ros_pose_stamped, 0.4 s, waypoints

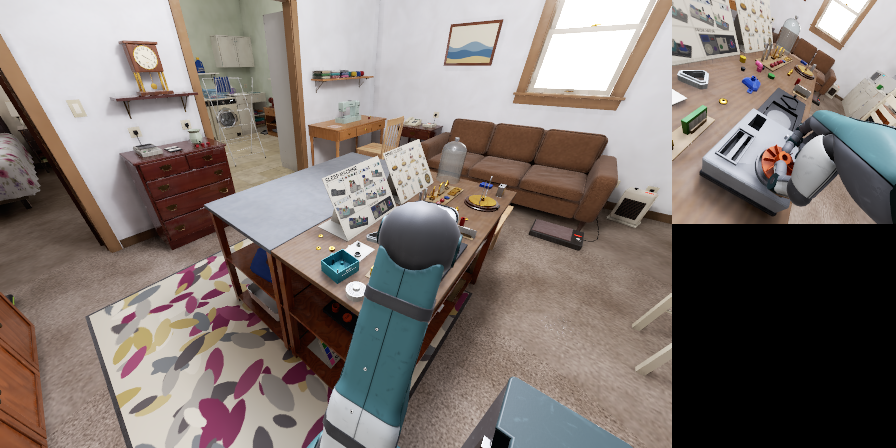R 185 -575 101, 21 -1 -98, -7 -100 0, 6, tips 18 31 106, 18 60 108, 7 45 65. Base. Head -49 33. Camera -21 105 680, 56 -64 -53, -76 -65 -1
pose: {position: {x: 0.1850, y: -0.5746, z: 0.1010}, orientation: {x: 0.993, y: -0.036, z: 0.108, w: 0.002}}
gripper: {position: 0.0061}
thumb: {thumb_x: 0.0178, thumb_y: 0.0314, thumb_z: 0.1058}
index: {index_x: 0.0180, index_y: 0.0602, index_z: 0.1078}
middle: {middle_x: 0.0065, middle_y: 0.0448, middle_z: 0.0649}
base: {forward: 0.0000, left: 0.0000, turn_left: 0.000}
head: {pan: -0.858, tilt: 0.569}

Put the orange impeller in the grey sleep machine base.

pose: {position: {x: 0.1832, y: -0.5828, z: 0.0863}, orientation: {x: 0.996, y: -0.014, z: 0.092, w: 0.009}}
gripper: {position: 0.0038}
thumb: {thumb_x: 0.0176, thumb_y: 0.0327, thumb_z: 0.1047}
index: {index_x: 0.0189, index_y: 0.0570, index_z: 0.1063}
middle: {middle_x: 0.0065, middle_y: 0.0447, middle_z: 0.0644}
